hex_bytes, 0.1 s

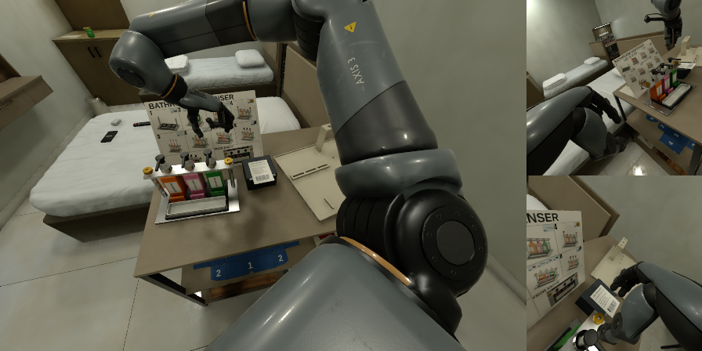R -149 295 449, 2 100 4, 91 -3 42, 61, tips 17 8 123, 27 85 125, 6 85 125, -13 40 67. L -629 261 149, 34 94 6, -15 12 -98, 12, tips 17 -26 124, 25 -67 125, 6 -44 75, -13 -40 66. Base. Head -38 48. Camera 565, 0 74 67, 100 0 0

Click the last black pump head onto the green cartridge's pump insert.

80B82A7DF8008008005EC800800800800800800800800800800800800800800800800800800DF1800800800800800800800800800800800800800800800800800
